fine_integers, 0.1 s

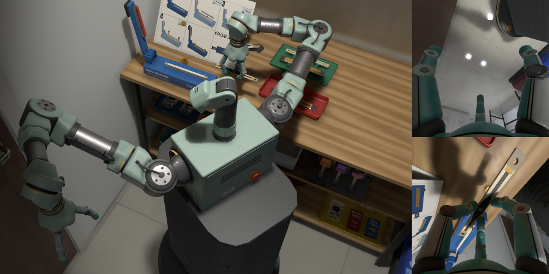R 390 -330 907, 1 0 -100, -46 89 0, 32, tips 0 -14 146, 25 15 147, -25 15 147. L 47 503 1051, 0 0 -100, 0 -100 0, 142, tips 0 82 147, 71 -41 147, -71 -41 147. Camera -587 496 2187, 49 -34 -80, -57 -82 1
39049,-33034,90663,-7477,30435,8,3202,0,-1394,14631,2477,1515,14667,-2474,1524,14709,4705,50303,105101,31398,4,-32,14210,0,8201,14656,7110,-4104,14652,-7111,-4103,14652

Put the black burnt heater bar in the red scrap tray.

34397,-37667,89545,-7230,30497,3,1751,0,-346,14171,2379,934,14574,-2380,975,14637,4703,50304,105104,31393,16,-34,14210,0,8202,14656,7111,-4105,14652,-7111,-4103,14652
